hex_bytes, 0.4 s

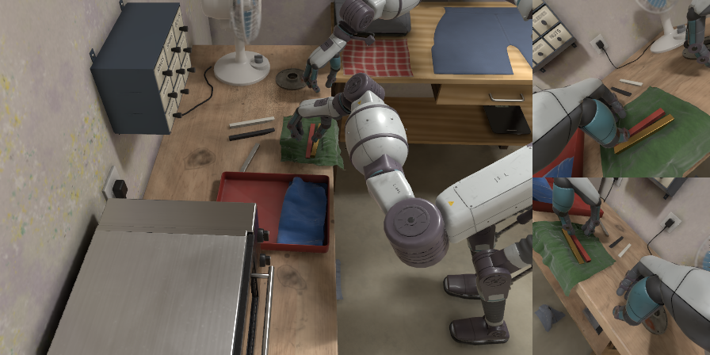R 150 979 1313, 0 100 1, -94 1 -34, 24, tips 21 36 153, 30 80 155, 6 81 154. L 86 985 1073, -17 99 4, 95 17 -27, 25, tips 21 -35 154, 30 -81 155, 5 -81 155. Base. Camera 1855, -3 74 67, 100 4 0

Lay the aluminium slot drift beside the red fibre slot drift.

800800800800800800CBA8008008008008008008008008005DA4B483C6DE82E8BDC9E800800800800800800800800800800800800
